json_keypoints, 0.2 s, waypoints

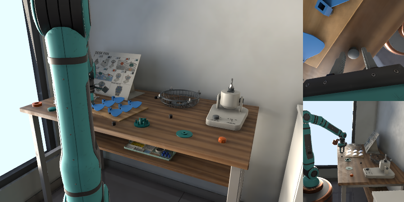R 489 158 17, -1 0 -100, -92 -40 0, 44. Base. Camera -497 -293 441, 94 14 -32, 14 -99 0
{"arm": {"points": [490.2, 158.0, 137.5, 518.5, 171.3, 17.3, 460.3, 145.7, 17.6]}, "base": [0.0, 0.0, 0.000]}

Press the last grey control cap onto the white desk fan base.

{"arm": {"points": [490.2, 157.9, 138.0, 498.7, 162.3, 18.0, 480.3, 154.5, 18.1]}, "base": [-0.3, 0.1, 0.001]}
